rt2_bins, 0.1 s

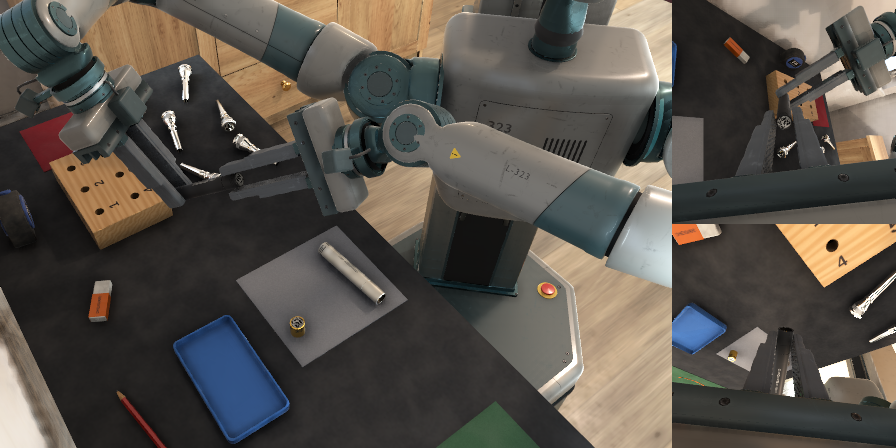R 309 -497 111, 3 49 -87, -100 7 0, 19. L 316 -407 154, -7 -87 -49, -43 -42 80, 23. Camera 873 -203 738, -65 -8 -75, -15 99 2

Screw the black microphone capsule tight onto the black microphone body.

0 128 128 128 128 128 128 255 128 128 128 128 129 128 219
